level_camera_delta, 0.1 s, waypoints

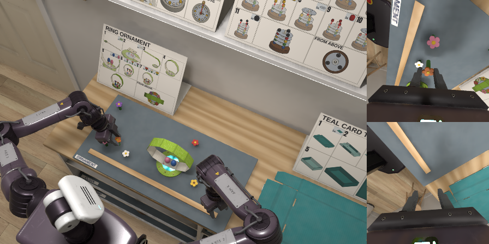R 120 1471 432, 14 97 -22, 84 0 54, 50. L -294 1503 749, 34 94 -5, 13 0 99, 29. Base. Camera 2398, -1 87 48, 100 1 0

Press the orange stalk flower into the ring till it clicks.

R500500500 L581463444500463500471 B500500500
